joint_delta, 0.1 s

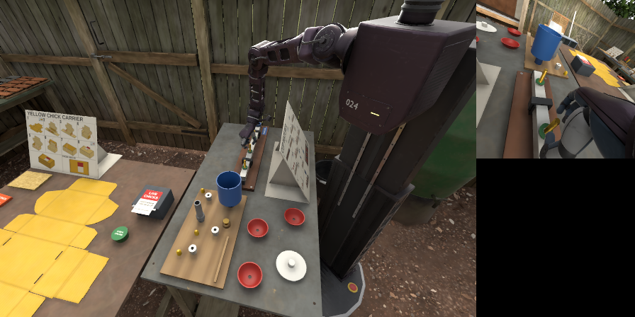R joints 24 79 -125 72 68 50 25, 140 -466 93, -4 20 -98, 98 18 0, 21, tips 14 16 91, 14 62 92, 5 37 62, -8 34 53, -19 33 48. Torso joints 850. Base. Camera 628 252 758, -38 -66 -65, -85 52 -3

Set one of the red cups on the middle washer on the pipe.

R537580512586446460503500t500501501i500500500m500500500r500500501l501500500 B500500500
